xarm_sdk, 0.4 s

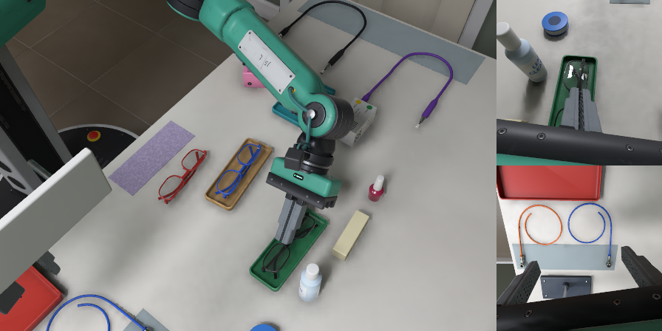R 557 -414 190, 0 0 -100, 0 100 0, 110. L 787 -109 38, 0 -72 -69, -96 18 -20, 3. Camera 917 -439 756, -29 49 -82, 89 45 -4
right.set_servo_cartesian([556.8, -413.7, 190.1, 179.9, -0.1, -180.0])
right.set_gripper_position(850)
left.set_servo_cartesian([787.0, -109.5, 38.5, -164.1, -44.0, -112.1])
left.set_gripper_position(26)

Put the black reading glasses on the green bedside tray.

right.set_servo_cartesian([556.7, -413.5, 190.2, 180.0, -0.1, -180.0])
left.set_servo_cartesian([786.5, -109.4, 38.5, -163.5, -43.9, -112.5])
left.set_gripper_position(111)
